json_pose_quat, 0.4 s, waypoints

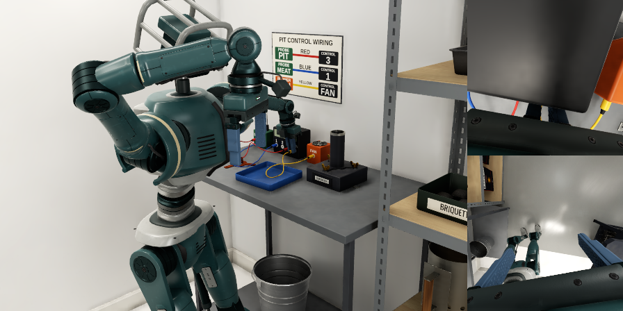R 382 -329 441, 0 0 -100, 0 -100 0, 110. L 49 819 48, 8 15 -99, 91 -41 1, 12. Base. Camera 794 -1191 752, -44 84 -32, 89 44 -5
{"right": {"position": [0.382, -0.329, 0.441], "rotation": [0.001, -1.000, 0.000, 0.000], "gripper": 0.110}, "left": {"position": [0.049, 0.819, 0.048], "rotation": [0.041, -0.836, -0.542, -0.075], "gripper": 0.012}, "base": [0.000, 0.000, 0.000]}

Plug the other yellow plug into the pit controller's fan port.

{"right": {"position": [0.383, -0.327, 0.441], "rotation": [0.000, -1.000, 0.000, 0.000]}, "left": {"position": [0.055, 0.833, 0.049], "rotation": [0.047, -0.835, -0.542, -0.083], "gripper": 0.000}}
